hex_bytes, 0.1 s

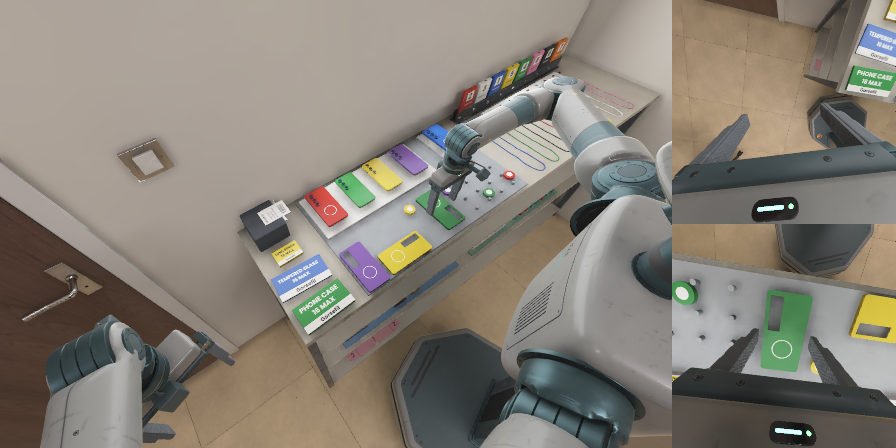R 294 826 643, 0 100 0, -82 0 -57, 90. L -282 613 73, 0 100 0, 59 0 81, 128. Base. Camera 866, -5 82 57, 100 6 0

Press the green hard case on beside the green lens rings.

7FC80182C8008008004BD800800800800800800000800800800
